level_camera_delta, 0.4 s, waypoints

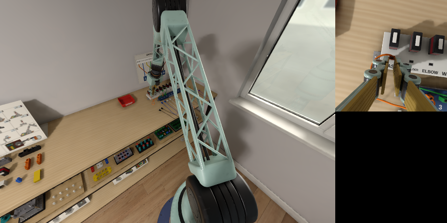R -156 683 1010, -22 94 24, 80 3 60, 11. Base. Camera 752, 0 68 73, 100 0 0

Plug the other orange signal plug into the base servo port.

R500504499500500500490 B500500500
